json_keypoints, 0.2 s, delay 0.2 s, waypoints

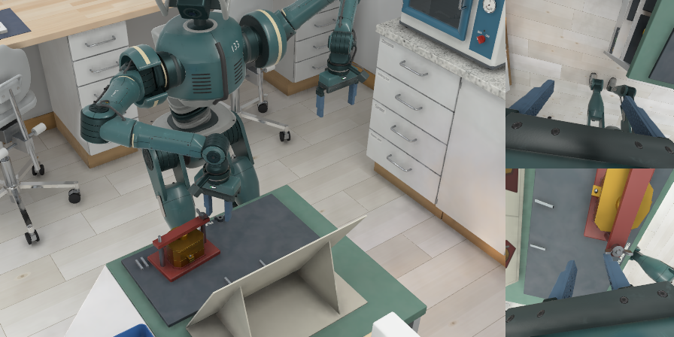R 484 -235 140, -1 0 -100, -85 -53 1, 44. L 370 254 236, 0 0 -100, 0 -100 0, 110. Base. Camera 1635 -905 1297, -66 45 -61, 57 82 -1
{"right": {"points": [484.7, -234.5, 259.7, 510.9, -218.0, 139.4, 456.4, -251.7, 140.0]}, "left": {"points": [369.9, 254.2, 355.9, 370.0, 189.2, 235.9, 369.8, 319.2, 235.9]}, "base": [0.0, 0.0, 0.000]}

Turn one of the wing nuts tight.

{"right": {"points": [493.8, -253.9, 259.7, 518.6, -235.7, 139.4, 467.0, -273.0, 140.0]}, "left": {"points": [370.2, 253.8, 356.6, 370.4, 188.7, 236.6, 370.1, 318.7, 236.6]}, "base": [-0.6, -0.4, -0.001]}
